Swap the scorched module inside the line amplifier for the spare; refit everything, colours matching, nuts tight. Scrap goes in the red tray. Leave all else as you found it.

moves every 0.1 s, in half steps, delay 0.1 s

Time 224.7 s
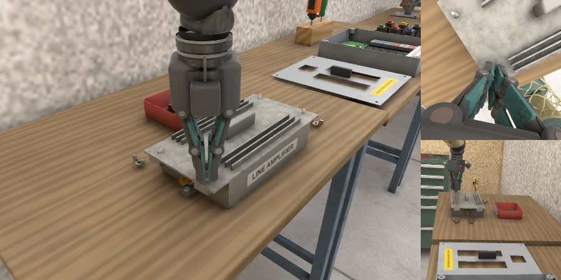C531 R500562343500600499600500502011e602474398

R500496500500430500500e496530520
R501494499500406500500e496542528
R500496500500398500500e493544528
R499498499500398500500
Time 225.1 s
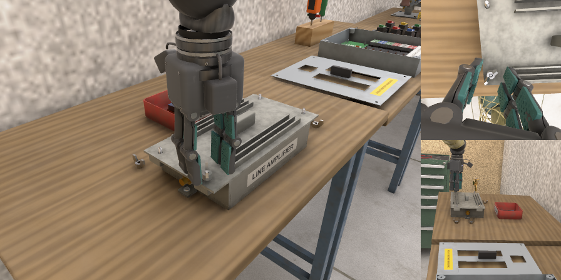C531 R500561343500600499577501563038e601482404

R499500499500398500500e492540521
R500500497500396500500e494542522
R501500501500396500500e494538520
R500500500500396500500e492536518
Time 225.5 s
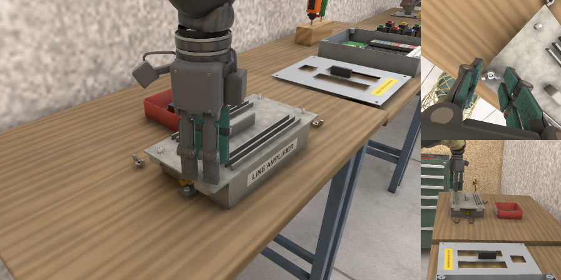C531 R500561343500600499510501600038e600490408

R500500497500398500500e492536515
R500500500500398500500
R500500500500398500500e492532512
R500498497501398501500e491534514
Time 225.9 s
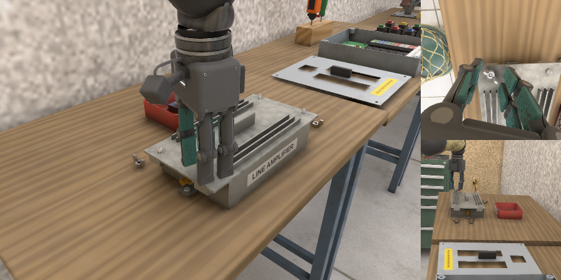C531 R500561343500600499437501577038e598498412

R499502499500396500500
R500504500500402500462e493530510
R500504500500420500500
R500502500500444500500e497520506
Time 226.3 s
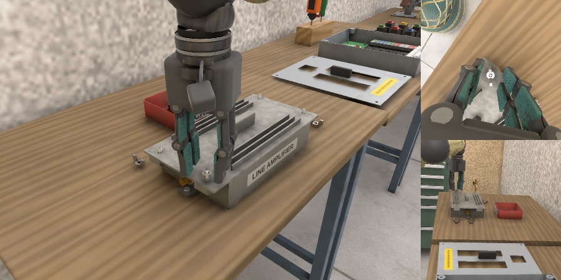C531 R500562343500600499403500523026e597502413

R500500500500490500500
R499500499500536500500
R499500499500572500500e503480494
R499500499500594500500
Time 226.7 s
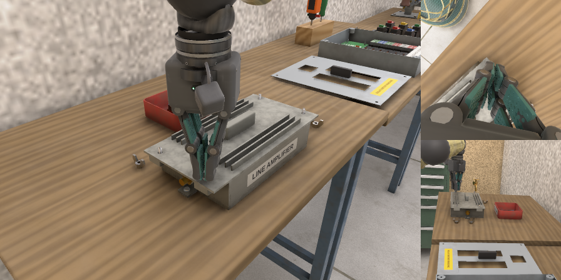C531 R500562343500600499406500535003e597502413

R499500499500602500500e506470489
R499500499500602500500e506474489
R499500499500604500500e505470487
R499500499500604500500
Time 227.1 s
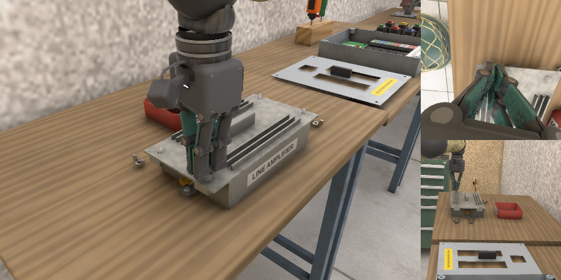C531 R500562343500600499458501591003e599496411

R499500499500604500500e505466485
R499500499500604500500
R499500499500602500500e505464482
R499500499501604499500e504466480
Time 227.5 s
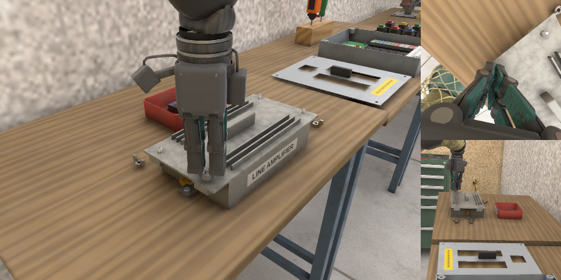C531 R500562343500600499535501594003e600488407

R499500499500604500500
R499500499500604500500e505460476
R500500500500602500500
R500500500500600500500e504460475
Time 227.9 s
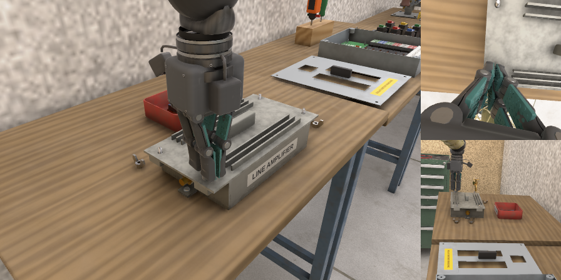C531 R500562343499600499591501542003e602479402

R500500500500582500500
R500500500500558500500
R500500500499530499500e500490492
hold
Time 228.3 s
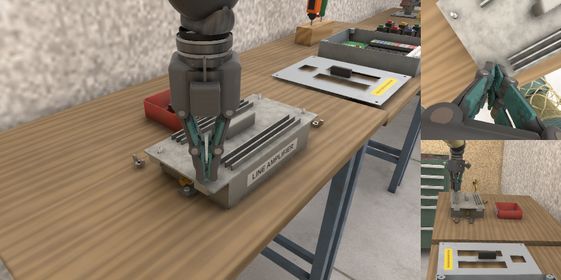C531 R500562342500600499600500497003e602474398

R500500500500502500500
R500500500500500500500
R500500500500496500532
R500498500500478500500
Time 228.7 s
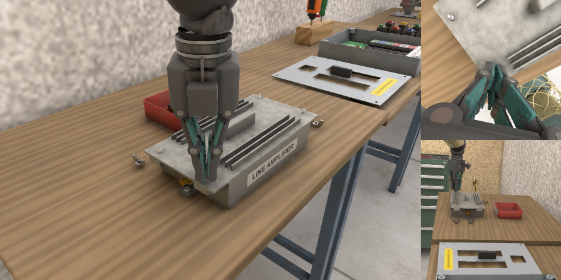C531 R500562343500600499600500498006e602474398

R500498500500454500500e498522515
R499496499500428500500e495536524
R500496500500408500500
R500498500500400500500e496540525
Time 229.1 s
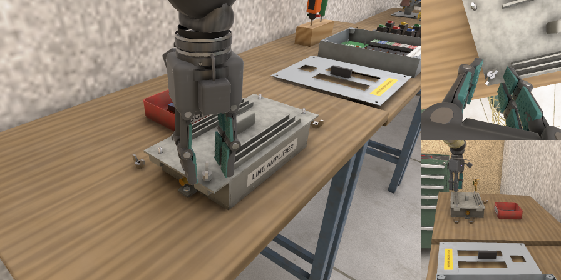C531 R500561343500600499592501538038e602478401

R500498497500398500500e493544525
R500502500500396500500
R500502500500398500500e492538521
R500498497500396500500
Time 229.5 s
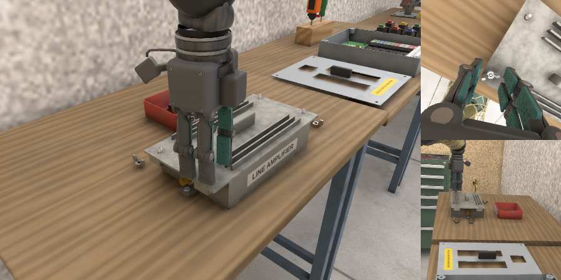C531 R500561343500600499530501596038e600489408

R500500500500396500500e492538518
R500500500500398500500
R500500500500396500500e492536515
R499500499500396500500
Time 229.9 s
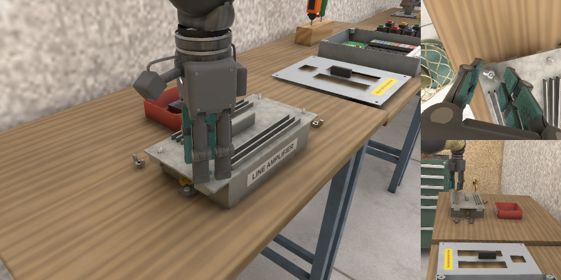C531 R500561343500600499462501592038e599494410

R500502500500398500500e492534512
R501502499500398500500
R501504499500400500462e494532511
R499502499501420501500
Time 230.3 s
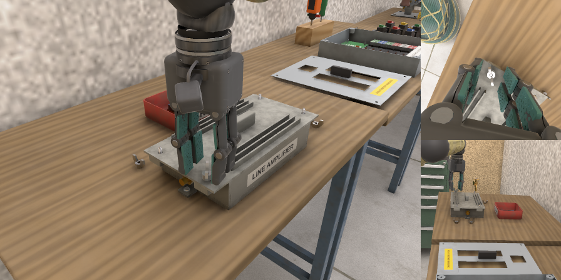C531 R500561343500600499408500539038e598501413

R499502499500446500500e497518506
R500502500500490500500
R500502500500534500500
R500502500500572500500e504482496
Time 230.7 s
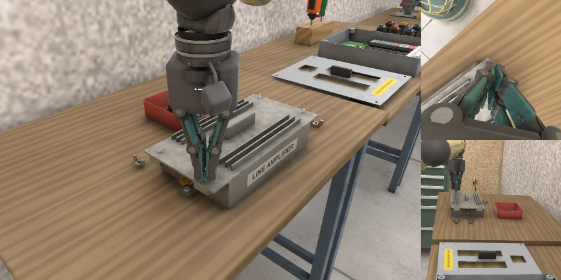C531 R500562343500600499402500519003e597504414

R500502500500594500500
R500502500500602500500e506474492
R500502500500604500500
R500502500500602500500e508470488
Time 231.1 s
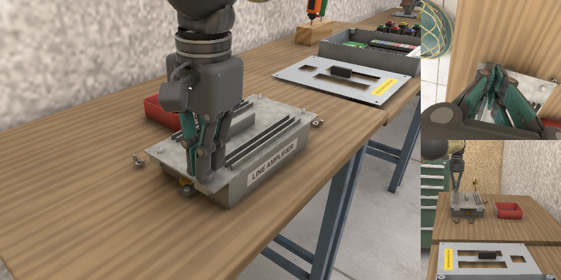C531 R500562343500600499441500581003e598498412

R501502499500604500500e508470488
R501502499500604500500e506468486
R501502499500604500500
R501502499500602500500e506466483
